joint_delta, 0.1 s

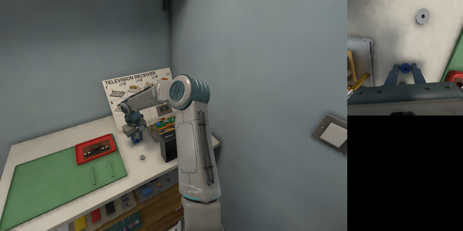R joints 30 45 44 94 -36 56 12, 607 -10 866, 0 0 -100, -25 97 0, 34. Torso joints 459. Base. Camera -1 108 1484, 69 -39 -61, -49 -87 0

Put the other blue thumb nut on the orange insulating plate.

R499498498504497495503486 B500500500
